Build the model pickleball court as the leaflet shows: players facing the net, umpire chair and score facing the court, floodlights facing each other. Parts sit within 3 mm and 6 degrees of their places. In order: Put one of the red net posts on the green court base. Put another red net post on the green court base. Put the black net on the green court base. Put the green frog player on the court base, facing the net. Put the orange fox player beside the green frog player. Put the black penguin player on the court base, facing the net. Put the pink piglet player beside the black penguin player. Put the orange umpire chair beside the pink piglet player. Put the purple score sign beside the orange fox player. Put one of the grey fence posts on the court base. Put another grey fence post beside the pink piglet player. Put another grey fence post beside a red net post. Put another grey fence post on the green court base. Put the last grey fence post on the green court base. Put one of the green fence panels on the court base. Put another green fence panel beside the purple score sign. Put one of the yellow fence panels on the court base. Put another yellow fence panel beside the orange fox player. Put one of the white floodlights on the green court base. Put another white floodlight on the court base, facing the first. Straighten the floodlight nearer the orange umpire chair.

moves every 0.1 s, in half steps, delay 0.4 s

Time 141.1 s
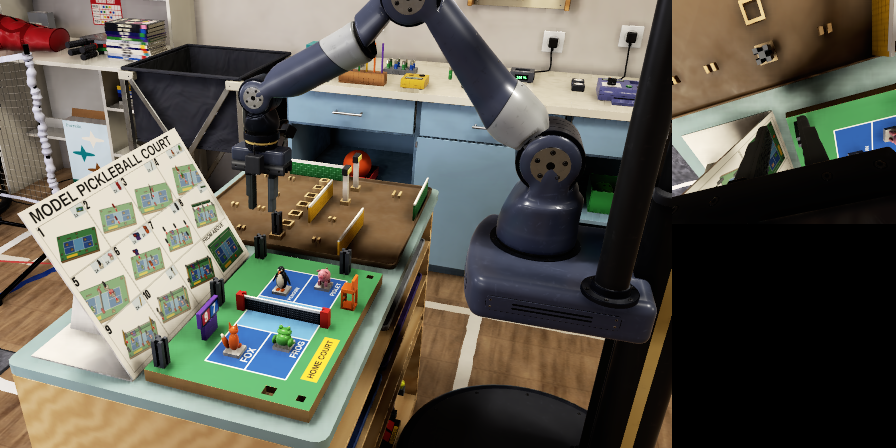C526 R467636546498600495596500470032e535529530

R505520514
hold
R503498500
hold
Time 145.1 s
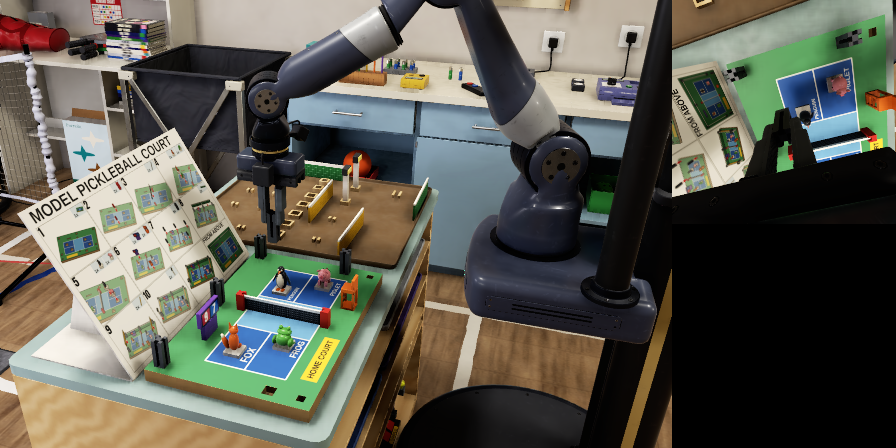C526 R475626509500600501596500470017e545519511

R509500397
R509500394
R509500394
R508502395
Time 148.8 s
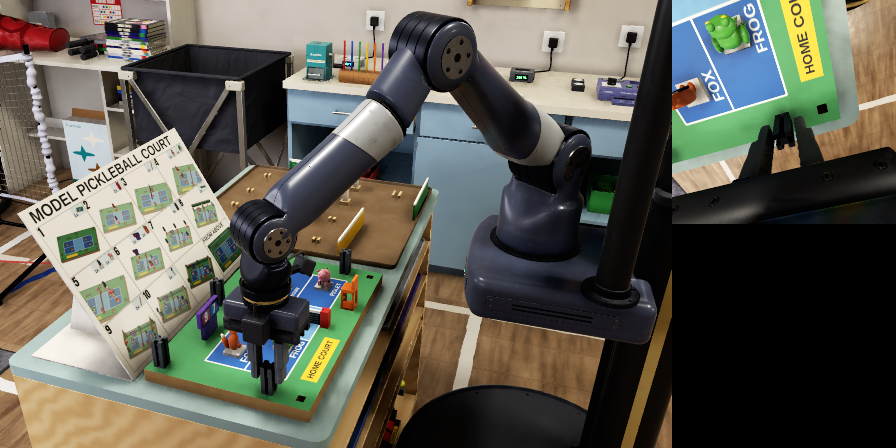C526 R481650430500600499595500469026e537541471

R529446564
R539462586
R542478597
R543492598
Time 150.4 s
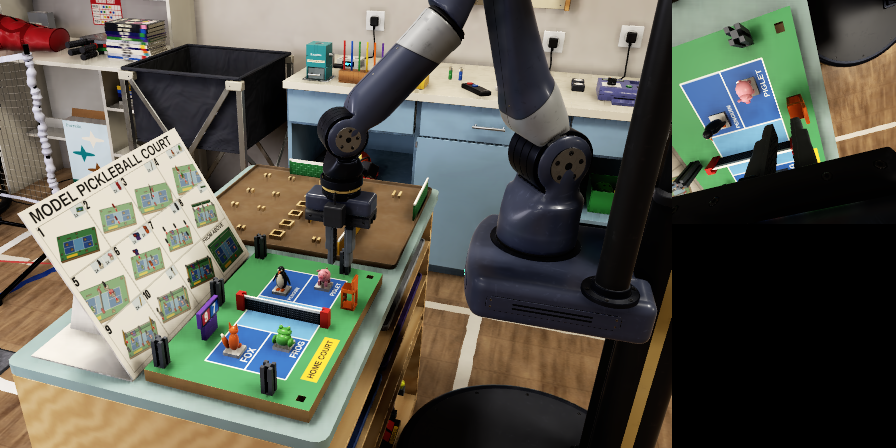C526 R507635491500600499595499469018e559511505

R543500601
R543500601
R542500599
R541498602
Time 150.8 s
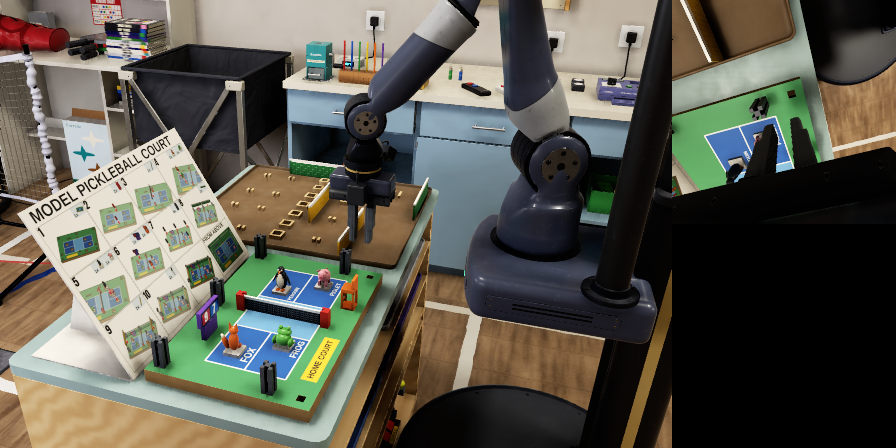C526 R517635513500600499595499469018e566508514

R542498604
R540500601
R540500601
R541500602
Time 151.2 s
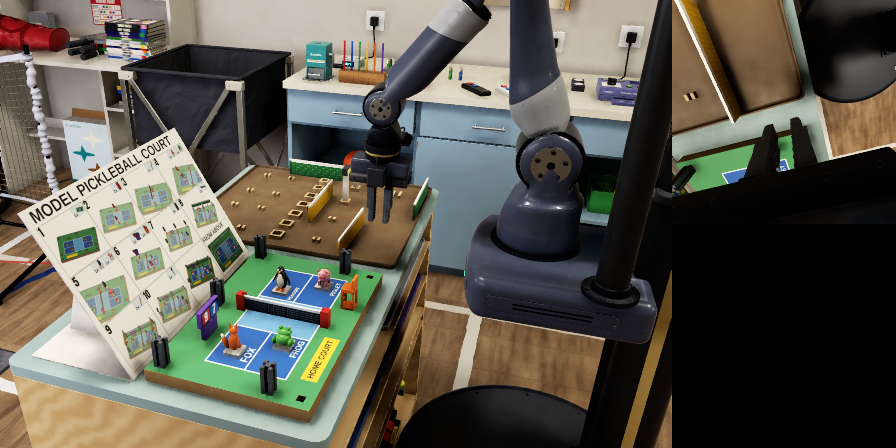C526 R526636535500600499595500470018e571506522

R541500602
R541500602
R542502604
R540504601502498499500
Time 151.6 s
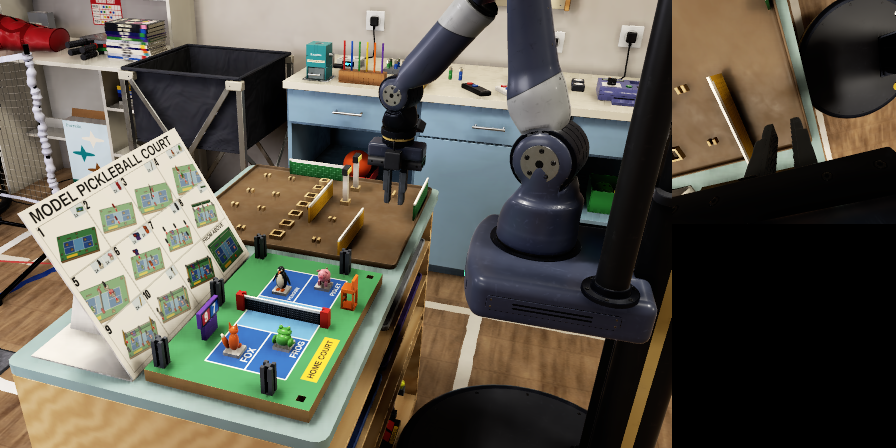C526 R535636557499600499595500470018e575507531

R538510602
R534524590
R530538575
R517544545
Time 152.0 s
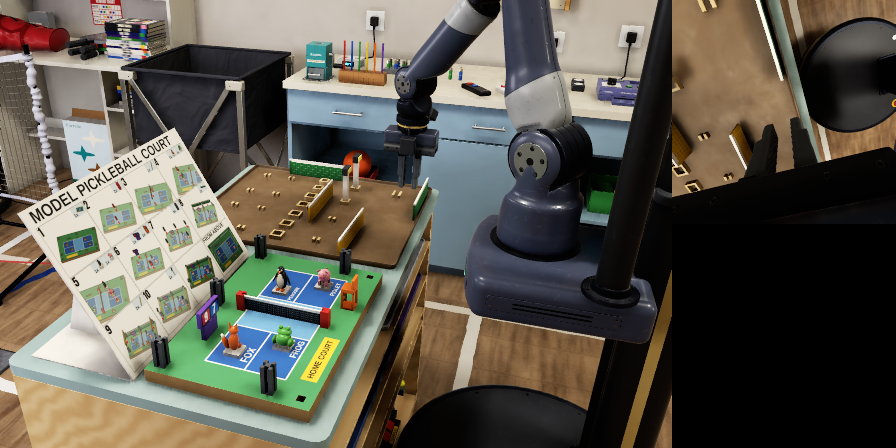C526 R544636578499600499595500470018e577508541

R505542519
R500526503
R500510500502500499500
hold
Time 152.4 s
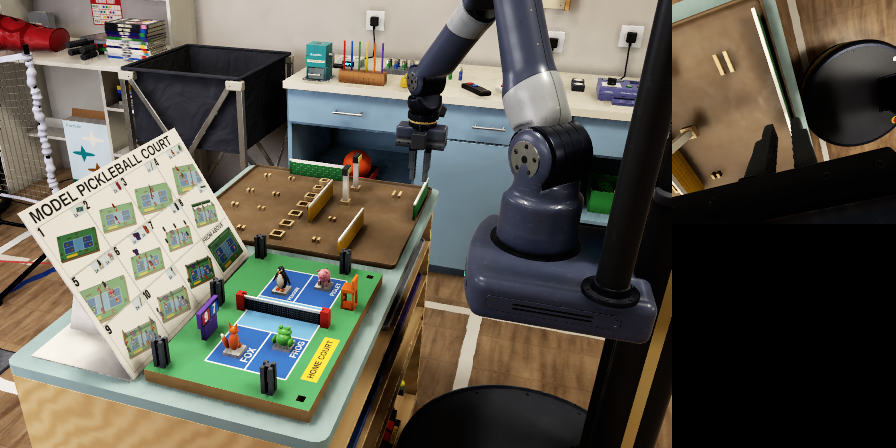C526 R551640596500600499596500471018e577514554

hold
hold
hold
hold
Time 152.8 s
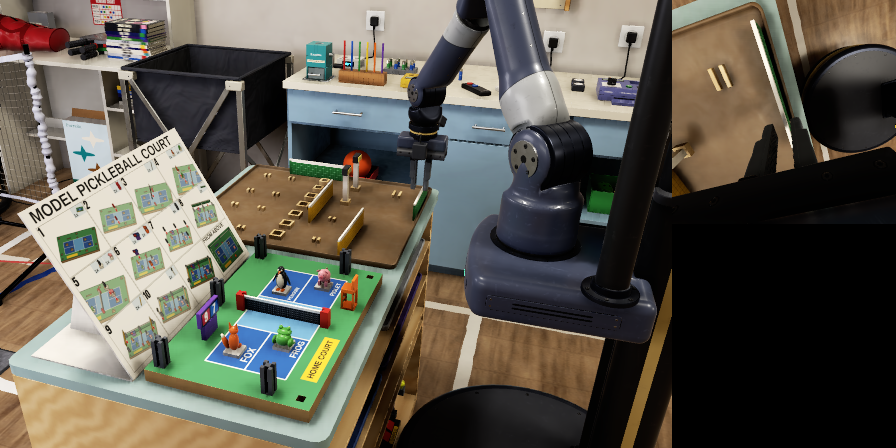C526 R553647600500600500596500471018e575517559

R499500498
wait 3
R502512499
R504526499500502500500
R504532499
R502530499
R502522499
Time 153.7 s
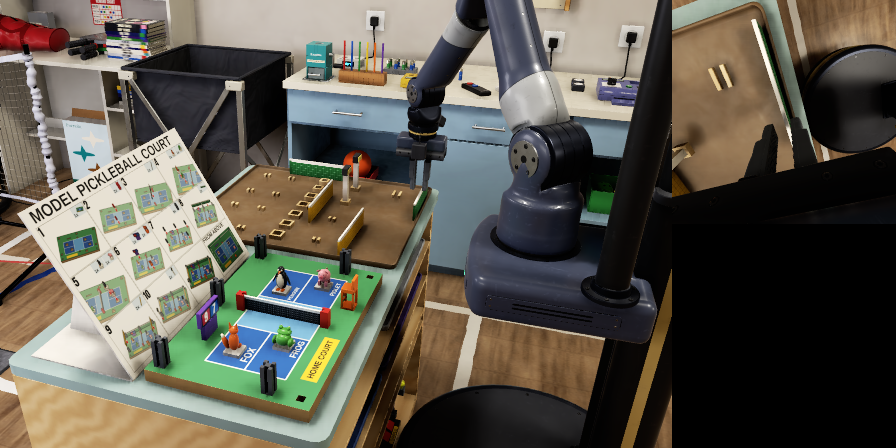C526 R553647600500600500596500471018e574517559

R500512500
R500504500
hold
R500500500500500500482
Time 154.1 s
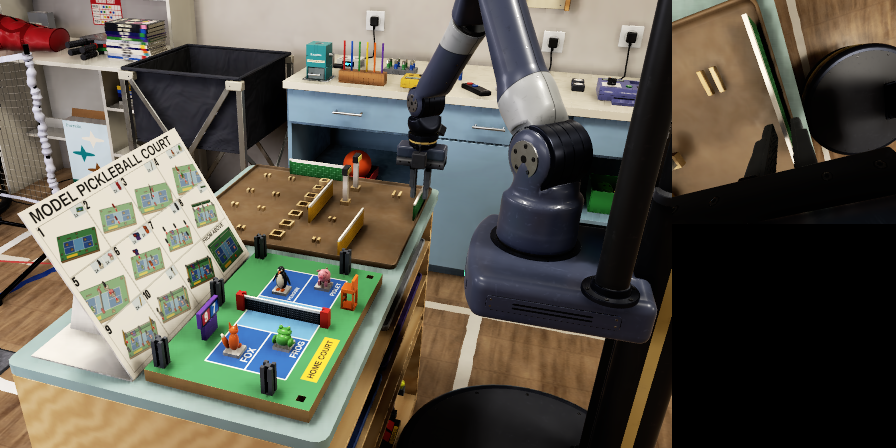C526 R553653600500600500595500470018e572521564

hold
hold
hold
hold
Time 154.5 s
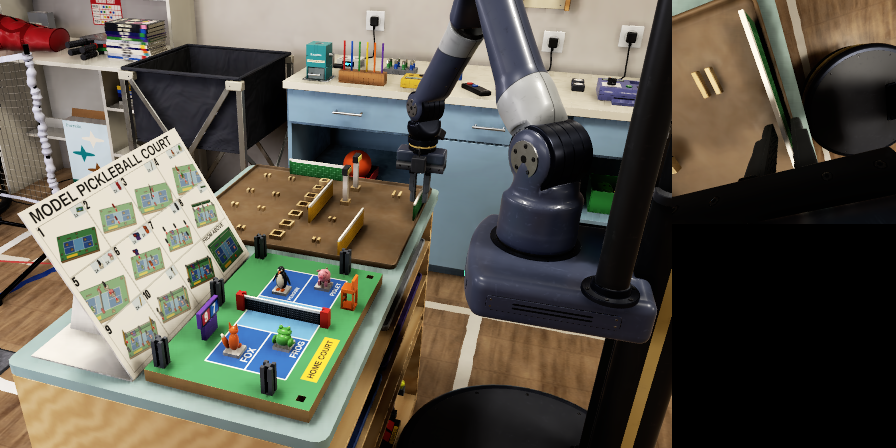C526 R553655600500600500595500470018e572522565

hold
R495472494
R488446484
R465444461
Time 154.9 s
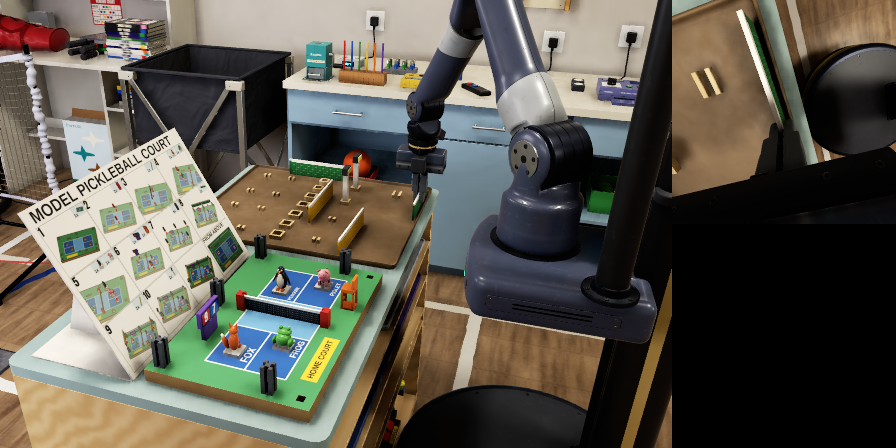C526 R553655600500600500595499470003e572522565

R442454439
R427466425
R424476422
R423484420
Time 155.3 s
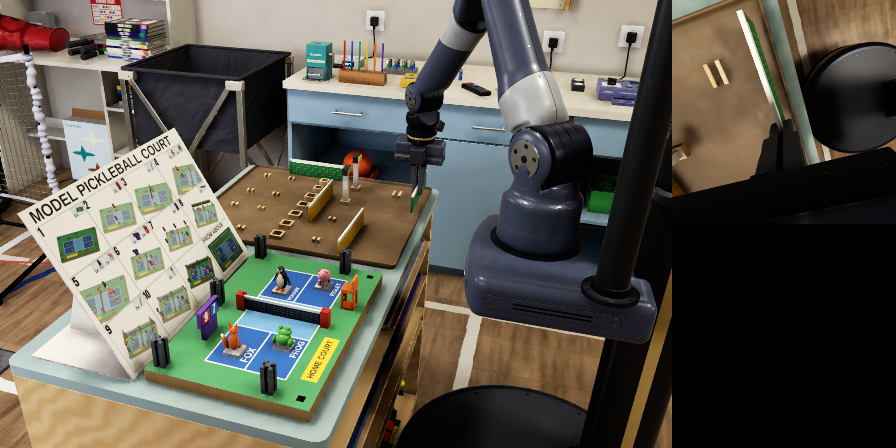C526 R551648598500600500595500470003e573518560

R422486419
R422488419
R422488422498502501500
R422488422
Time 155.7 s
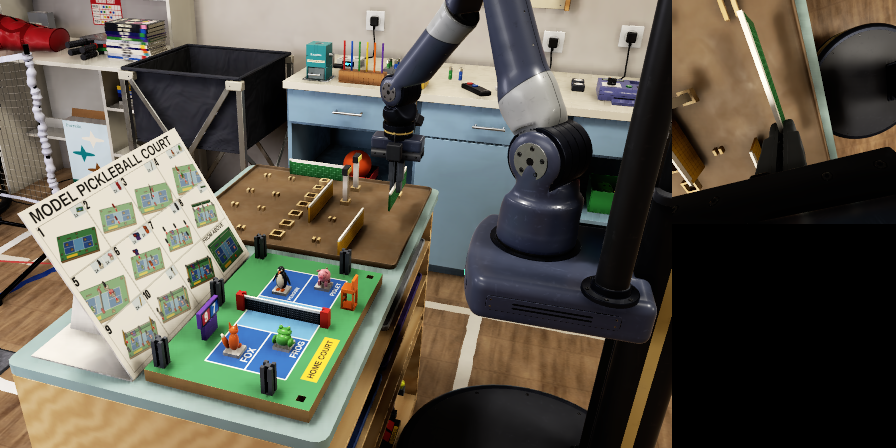C526 R535641582501600500595499470003e569513548

R420488420
R423488420
R420486420
R420488420
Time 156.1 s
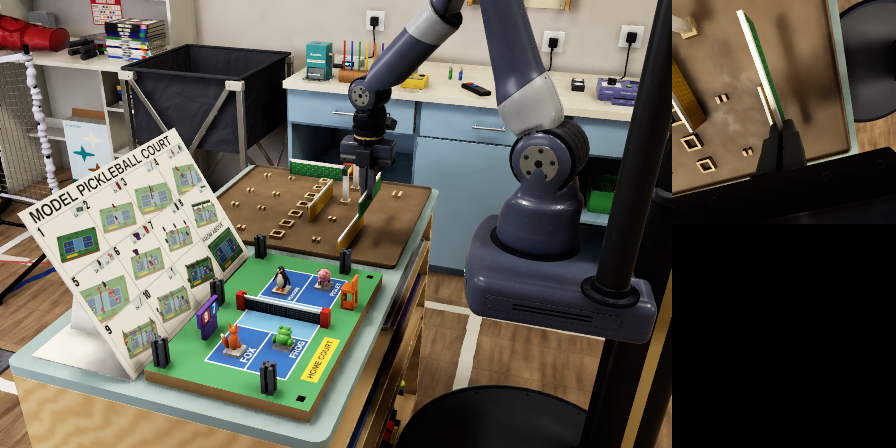C526 R518639564501600500595499470003e563512538

R420488420
R420488420
R422486422
R422488422500502503500
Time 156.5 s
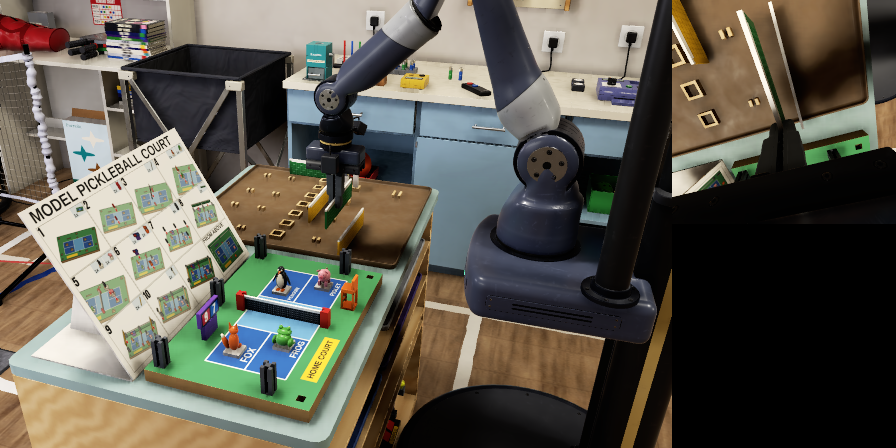C526 R501636547501600500595499470003e556514530

R423488423
R422488422
R423492423
R425500426
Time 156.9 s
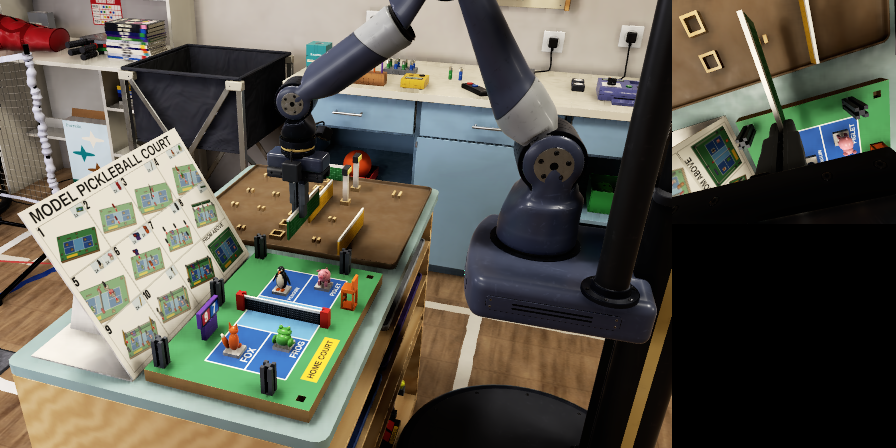C526 R484633529501600500595499469003e547518522

R435510436
R453522453
R472528471
R489518489
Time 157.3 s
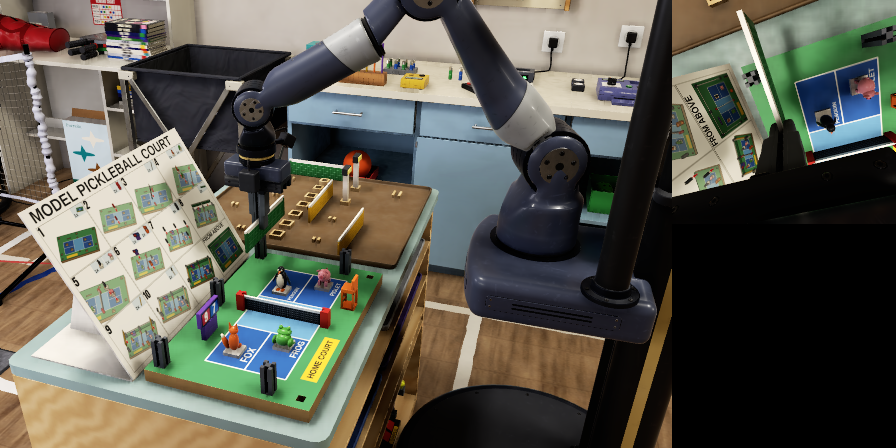C526 R467631512500600500595500469003e538524515

hold
hold
hold
hold
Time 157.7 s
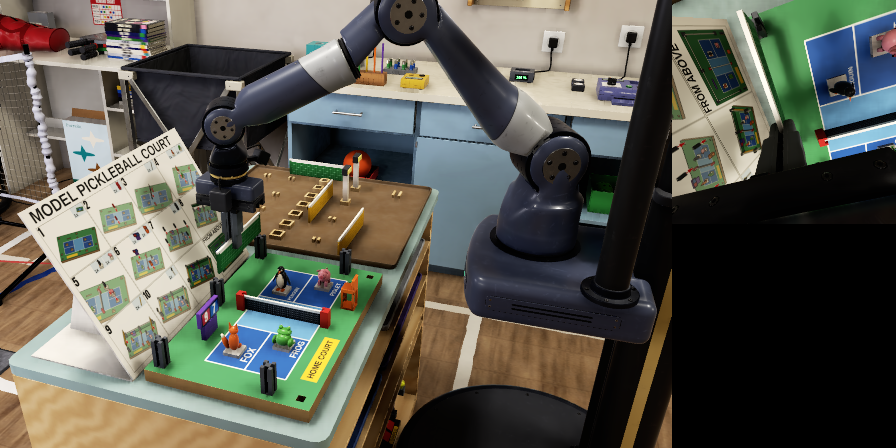C526 R458636503501600500595500469003e530533509

hold
R504498502
R504496502
R504496502
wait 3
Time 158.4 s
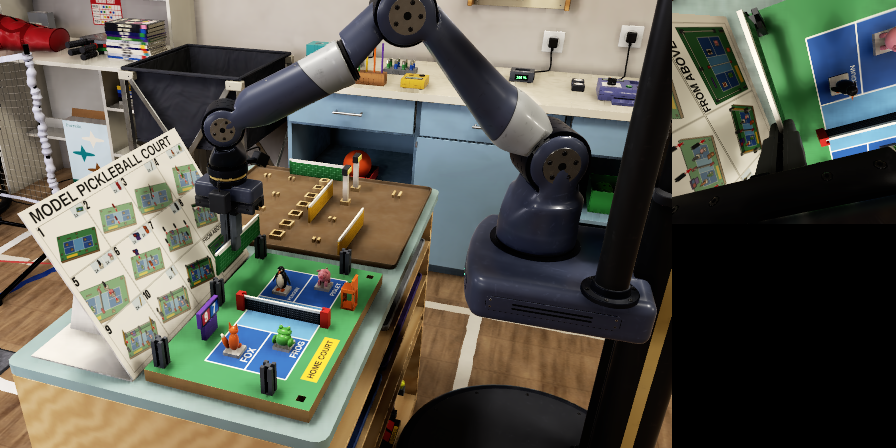C526 R457637503500600500595500469003e529533509

R501504502
R501510502
R501510502
R503508500
R503510500
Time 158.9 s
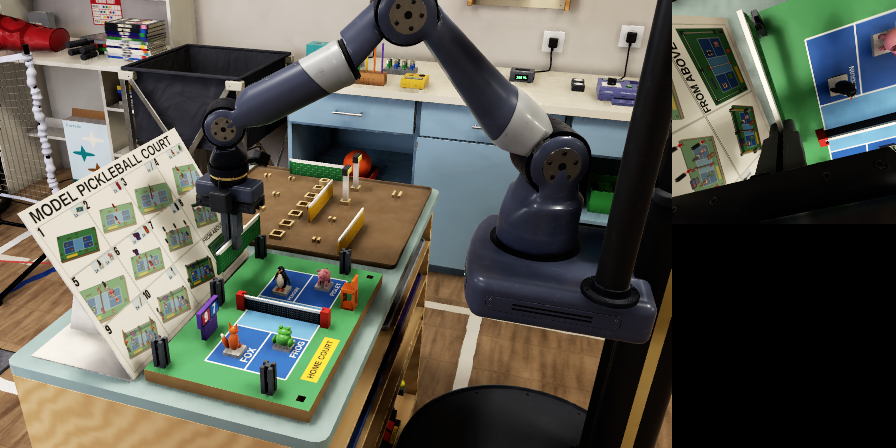C526 R458636503500600500595500469003e530533509

R503512500
hold
R501500502
hold
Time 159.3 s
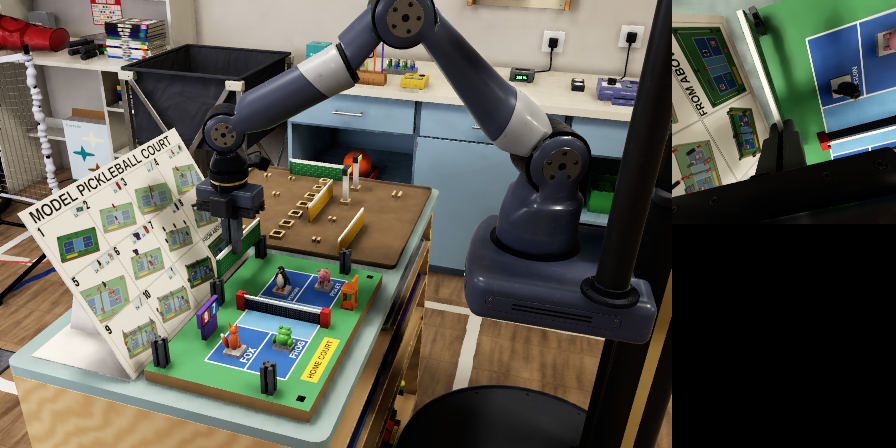C526 R458639503500600500595500469003e529534509

hold
R503512500
R503524500
R503530500
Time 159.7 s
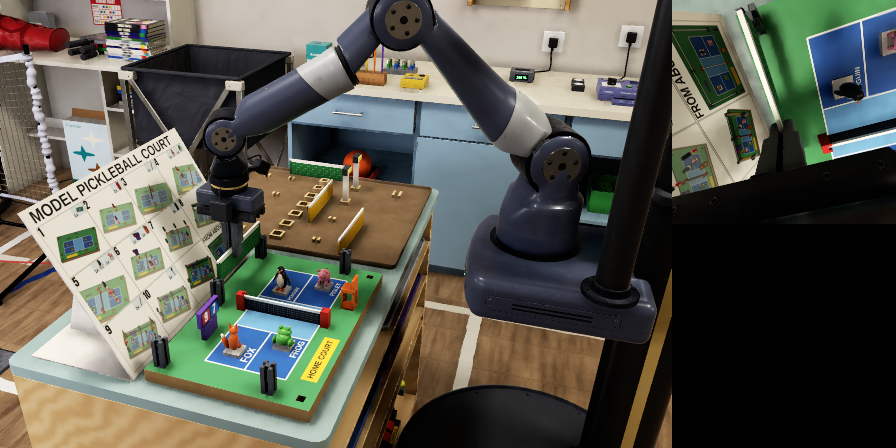C526 R458641503500600500595500469003e528535509

R501528502
R501530502
R501528502
R503516500
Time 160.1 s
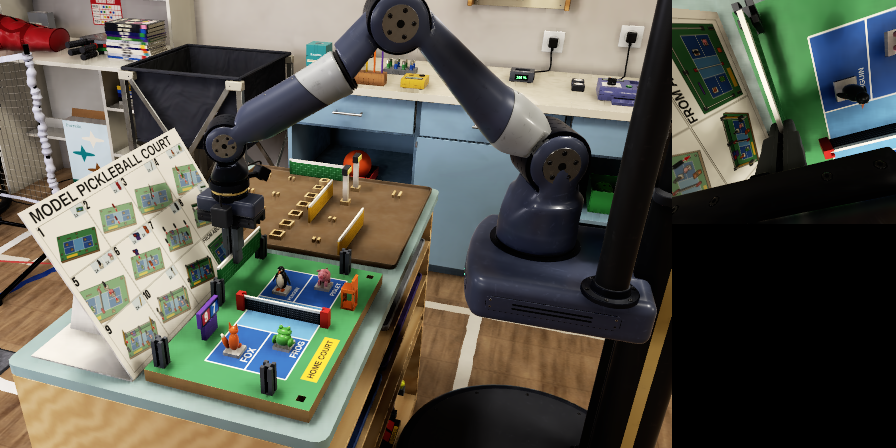C526 R458643503500600500595500469003e527536509

hold
hold
R503502500499500498510
hold
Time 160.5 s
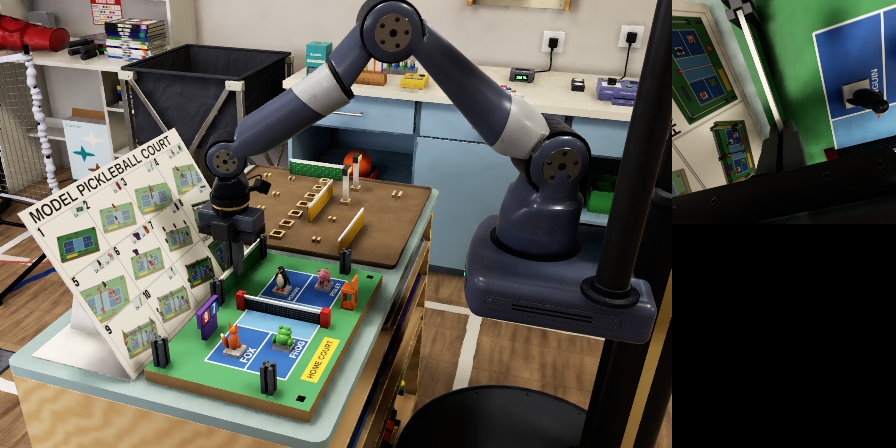C526 R457650503500600500595500469003e524539509

hold
hold
R501484502
R501458502
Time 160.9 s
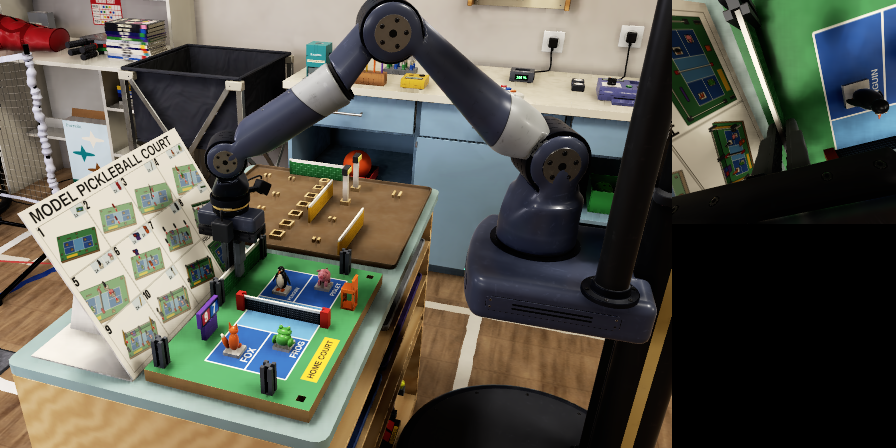C526 R458651503500600499595499469012e524540509

R508440519501494502505
R519440551501484502500
R530456578500476500500
R534474595499470498500
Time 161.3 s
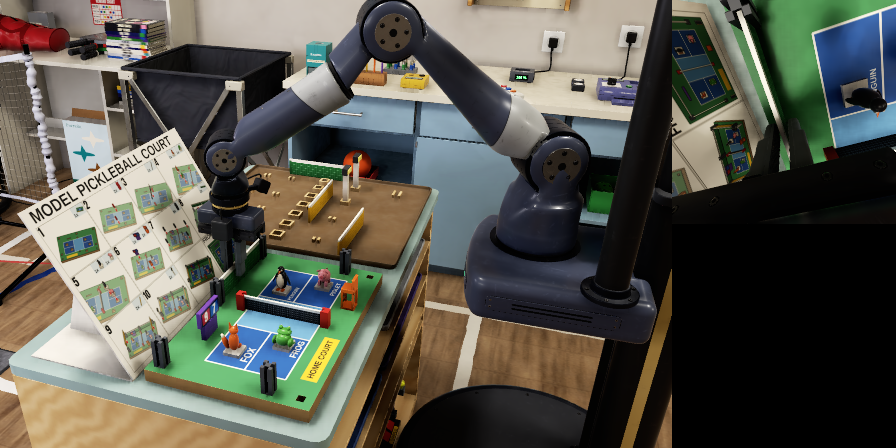C526 R457649503501600499595499469013e524539509

R536488601499468498500
R537496603500468500500
R536498601501468502500
R536500601502468499500
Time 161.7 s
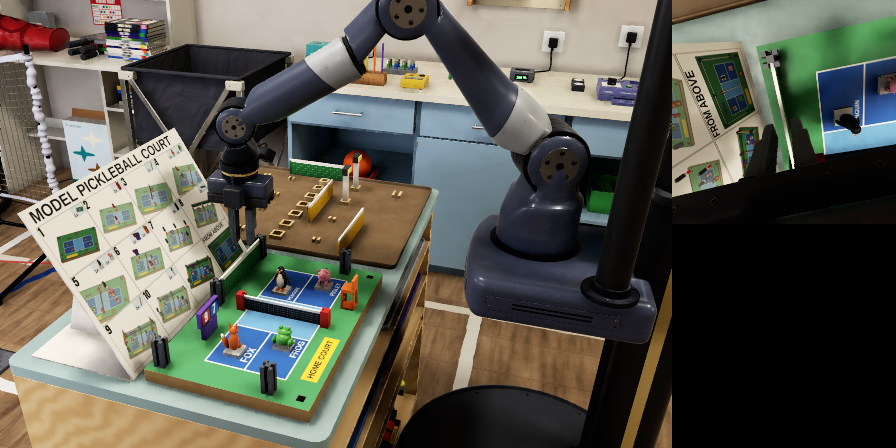C526 R462638515500600500598500482018e531531514

R536500601502468499500
R536500601500468500500
R535500604500468500500
R536500601500468500500
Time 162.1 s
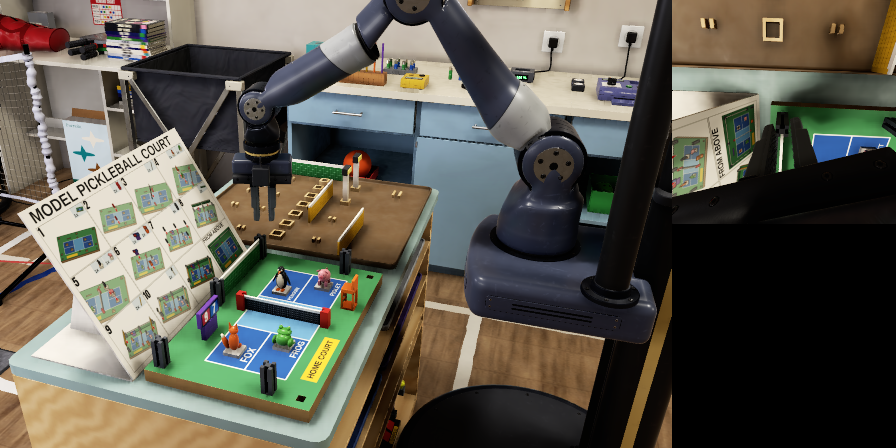C526 R469637537500600499600500506018e535527525

R537502603502466499500
R536500601502466499500
R534500603500468500500
R533500601501468502500
